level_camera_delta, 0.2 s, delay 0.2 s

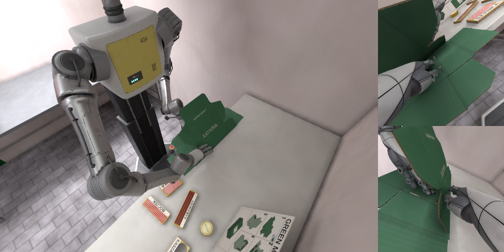R -7 909 498, -5 98 20, 78 -9 62, 38, tips 31 107 97, 29 155 104, 5 166 110, -19 156 105. L -52 935 678, 1 100 -1, -67 1 74, 40, tips 30 -105 101, 29 -155 104, 5 -165 111, -18 -156 106. Base. Camera 1723, -4 77 64, 100 5 0

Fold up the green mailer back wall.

R502499497499498499502t499498504i500500499m500500500r500500500 L500512504508500508485t500499500i500500500m504525520r500500500 B500500500
